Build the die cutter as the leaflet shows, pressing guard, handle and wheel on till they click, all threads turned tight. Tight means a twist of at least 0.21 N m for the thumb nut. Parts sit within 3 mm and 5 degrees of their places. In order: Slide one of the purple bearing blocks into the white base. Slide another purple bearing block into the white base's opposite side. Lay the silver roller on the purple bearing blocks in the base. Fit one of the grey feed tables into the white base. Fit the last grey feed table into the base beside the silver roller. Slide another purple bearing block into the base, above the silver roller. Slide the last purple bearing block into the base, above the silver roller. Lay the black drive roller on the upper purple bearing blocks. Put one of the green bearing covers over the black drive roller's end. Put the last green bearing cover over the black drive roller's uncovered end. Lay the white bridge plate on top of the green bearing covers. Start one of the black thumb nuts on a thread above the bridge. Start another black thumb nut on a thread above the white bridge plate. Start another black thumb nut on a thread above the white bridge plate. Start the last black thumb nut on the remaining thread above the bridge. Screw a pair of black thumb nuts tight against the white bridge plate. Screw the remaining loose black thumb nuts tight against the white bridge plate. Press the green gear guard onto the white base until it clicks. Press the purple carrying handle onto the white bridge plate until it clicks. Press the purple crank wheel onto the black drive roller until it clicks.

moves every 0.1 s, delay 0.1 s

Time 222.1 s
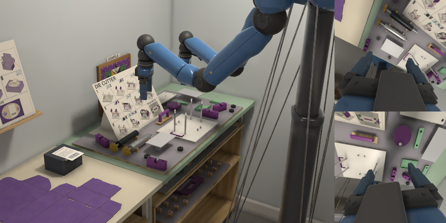C523 R528701817500600500518500598094e583662761 L481682714500600500517500598094e542647667

hold
R497500494501500504500
R491500485502499510500
R488499481503499513500
R489499481502500513500 L501499499
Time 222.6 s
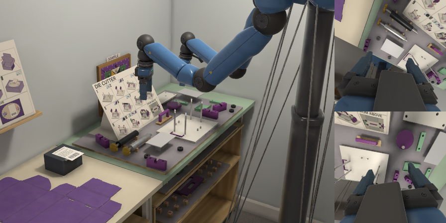C523 R525702813490600502517500599094e585664758 L481682714500600500517500598094e542647667

R493499487501501509500
R497499495500501504500
R499500500
hold
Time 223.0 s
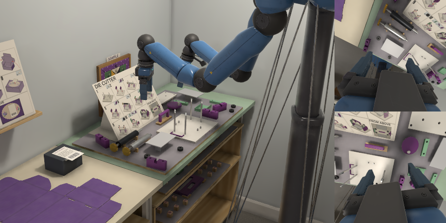C523 R523701808480598504518500598094e590666753 L482682714500600500517500598094e542647667

hold
hold
B501499499
B504494492
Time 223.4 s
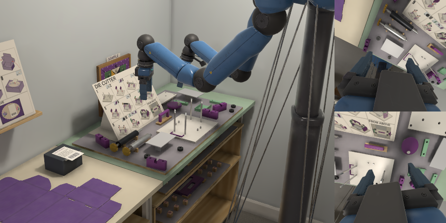C523 R523701808480598503518500598094e590666753 L481682714500600500517500598094e542647667

B510485480
B517474467
B522465456
B525459448
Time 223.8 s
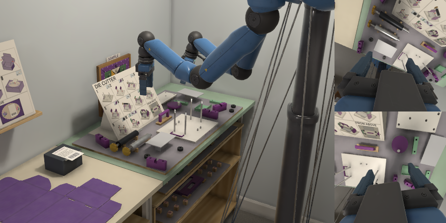C523 R529700822480598506525499597094e592666761 L481681731500600501525499597094e538647678

B527455444
B528455443
B526457445
B523462450
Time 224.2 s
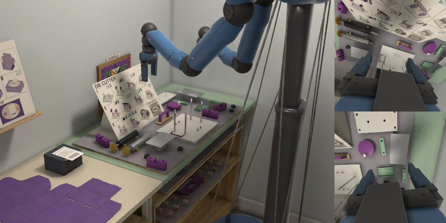C523 R547702860481598508542500591094e598666786 L484682779500600500541500591094e531647713

B519469459
B514478470
B508487482
hold
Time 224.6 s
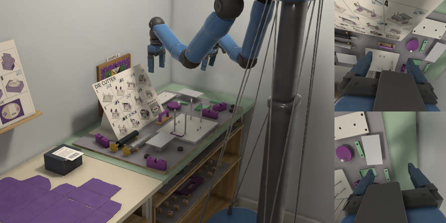C523 R564702881482598510552501586094e606666804 L491682808500600499551501586094e531647740

hold
hold
hold
hold
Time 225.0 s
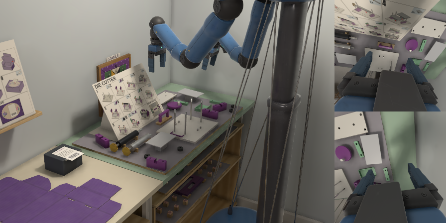C523 R564701879482598511552500585094e607666805 L491681806500600500552500586094e531647742

hold
hold
hold
hold
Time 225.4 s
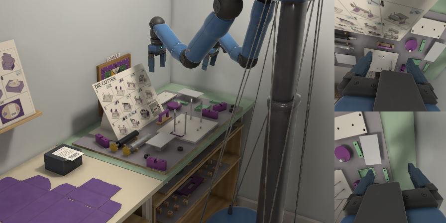C523 R564702881482598510552500585094e607666805 L492682808500600500552500586094e531647742

hold
R506505489500493497500 L493505486502502501500
R513513480499486494500 L485513474504504503500
R519519472498481492500 L478518464506505504500
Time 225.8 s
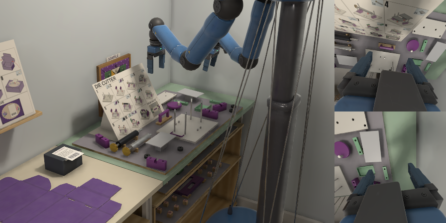C523 R566703877485598509546499589094e608666804 L489683803499600502553499585094e531648740

R521520467497478492500 L475520457507505504460
R519518468498479492500 L473522453508506505460
R517515473498481493500 L472523452508506506460
R514512479498485494500 L472523452507506505460
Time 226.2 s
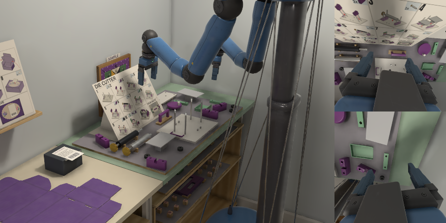C523 R574712864495600503515498599094e612669794 L478693785493599514561494579083e533658723

R511510485498489496500 L472522454507506505470
R506507492499494498500 L472523454507505506500
L472523453506504507500
L471522453506504507500
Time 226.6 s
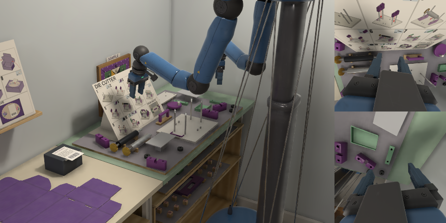C523 R578715859499600500501500600094e615669788 L465703764486596525568490573045e538665707

L471522453506504508500
L471524453505504508500
L470525455504503509500
L467526457504502509500
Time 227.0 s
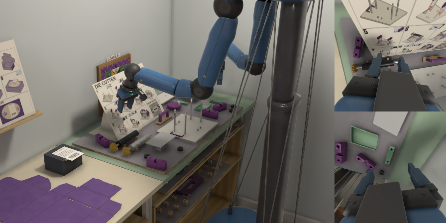C523 R578715859499600500501500600094e615669788 L452713743477591535573492567045e541667698

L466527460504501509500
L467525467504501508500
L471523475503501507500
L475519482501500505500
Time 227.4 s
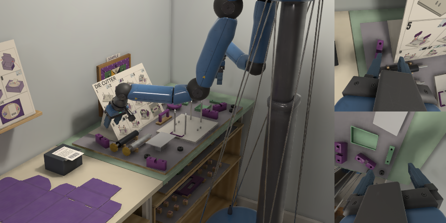C523 R578715859499600500502500600094e615669788 L438725727467585542576497565045e537666693

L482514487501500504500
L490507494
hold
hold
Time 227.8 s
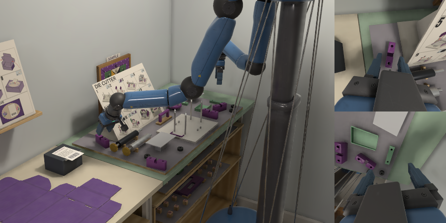C523 R578715859500600500502500600094e615669788 L431730722464582543576500565045e530664692

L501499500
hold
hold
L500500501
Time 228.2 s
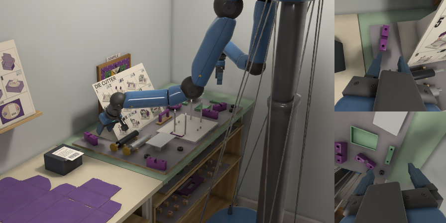C523 R578715859499600500502500600094e615669788 L431730722463583543576500565045e530664692

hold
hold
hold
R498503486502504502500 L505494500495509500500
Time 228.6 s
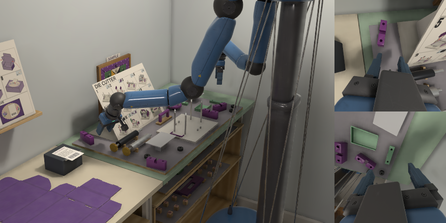C523 R578715859500600500502500600094e615669788 L431730722463583543576500565045e530664692

R494508472504508504460 L510488500490518499500
R492511461506510507460 L515483499487525499500
R491513454507513510460 L518481498484530499500
R490514450507514513500 L519479498483533499500
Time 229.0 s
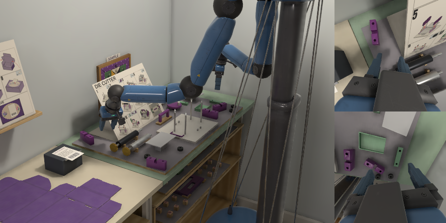C523 R575719846492599508515493599087e621669777 L436725722476589538592508539045e530664693

R489514449507515516466 L519477498482534499500
R488515450506515519500 L519476498482534498500
R488514451505514520500 L518477498482533498500
R490512456504513519500 L516479498484530498500
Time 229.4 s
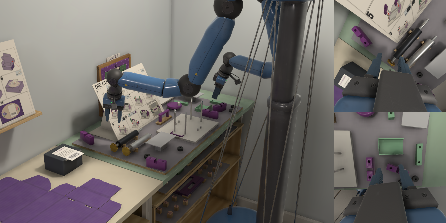C523 R570726823472594522539490592046e642663758 L444715721493598520599510487045e527663695

R492510463502510517500 L513481498487525498500
R493508471501507514500 L510485499490519498500
R494506478500505510500 L508490499492514498500
R496503487500502506500 L504495499495508499500
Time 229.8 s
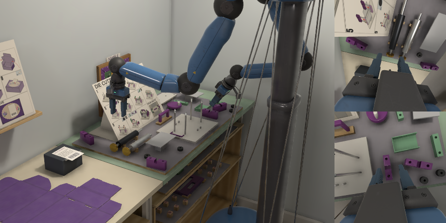C523 R567730808456584530553498585046e664655765 L450707720499600503588502452045e527662699

hold
R500500499
hold
hold
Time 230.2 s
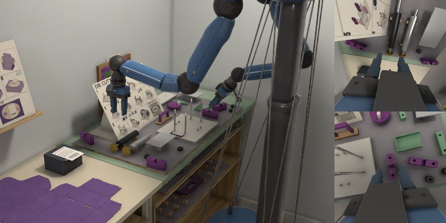C523 R566730806453583531554499584046e667654771 L450707720500600500586500448045e526662700

hold
hold
R500500501
hold
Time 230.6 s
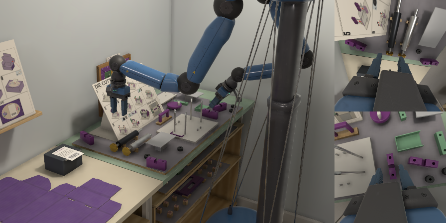C523 R566730806453583531554499584046e667654771 L451707720500600500586500449045e526662700

hold
hold
R501508501499500500500
R501517502
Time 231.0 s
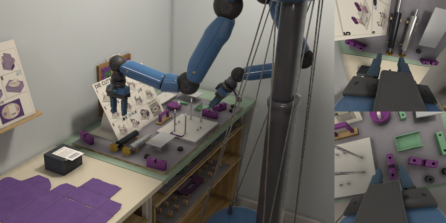C523 R566730806453583530554500584046e667654770 L450707720500600500586500449045e526662700

R500520501
R499519501500501500460
R500517500500501500460
R500513500500500500460
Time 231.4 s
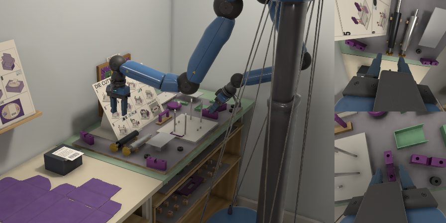C523 R566739807453583530555500584046e664656769 L450707720500600500586500449045e526662700

R500507500500500500460
R500502500500500500473
hold
hold
hold
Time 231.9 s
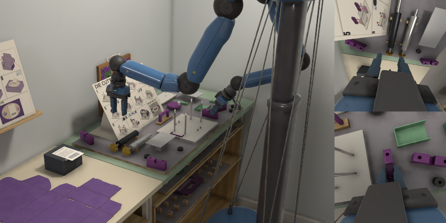C523 R566742807453583530554500584021e662657770 L451707720500600500586500449045e526662700

hold
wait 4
R500486499 L507505491498490499500
R499471498502502499500 L515510481495480498500
R495464495505504497500 L519512476493476497500
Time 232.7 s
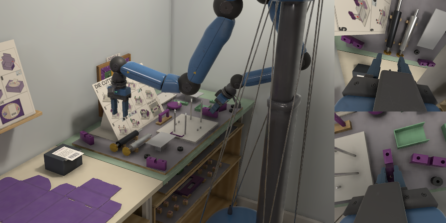C523 R566738807454583531555500584021e663656770 L453708717501600498591498458045e527662699

R492463493507505496500 L521513475493474497500
R487461490508507495500 L522514473493472498500
R480458484508508495500 L526517469491467497500
R474456477507505497500 L528519466490464496500
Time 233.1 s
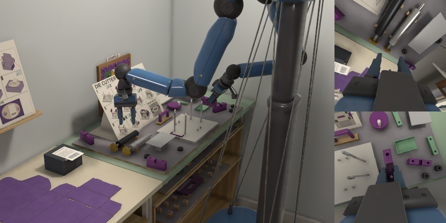C523 R562721803462582543561487578021e663657787 L462714705508599489600492499045e534665696

R469460471502500499500 L529519464490463496500
R469468469496496502500 L530519464489462497500
R475480473491491505500 L531519465489462497500
R484491481490489506500 L530517468490464497500
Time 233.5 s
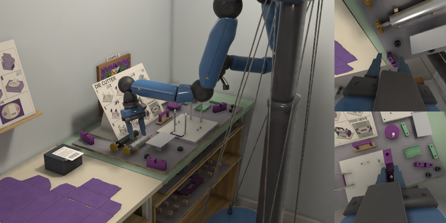C523 R549705790461582542560488579021e647664793 L475723690522596482583491555045e541667693

R492502491492492505500 L526514473490469497500
R497508497495495503500 L521512478492475497500
L516510483494480498500
R500502500 L511507488495486499500
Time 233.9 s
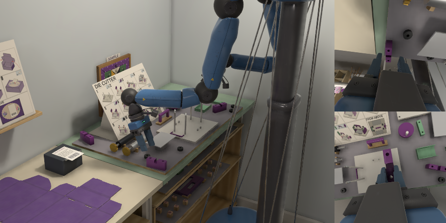C523 R546706787452583529552500586021e650663792 L486729678535592483550498586045e545668690

L504503494
hold
L500499500500500500500
hold
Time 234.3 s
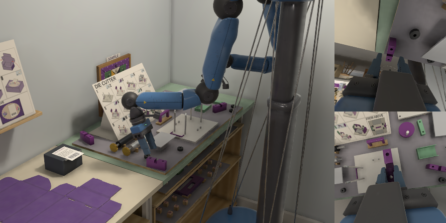C523 R545706787452583529552500586021e650663792 L488731676537591483542500591045e546668689

hold
R501501501 L500500500
R501503501500500501500
R500504500
